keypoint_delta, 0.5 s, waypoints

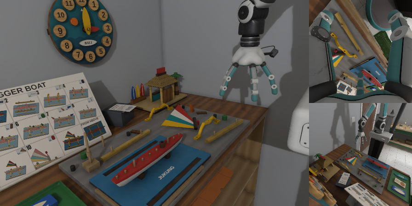R 310 227 704, 0 100 0, -67 0 -75, 158, tips 0 -90 147, 85 -28 147, 53 73 147, -53 73 147, -85 -28 147. Base. Camera 432, -2 35 94, 100 6 0

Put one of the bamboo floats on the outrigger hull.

R501586499499500501499499501
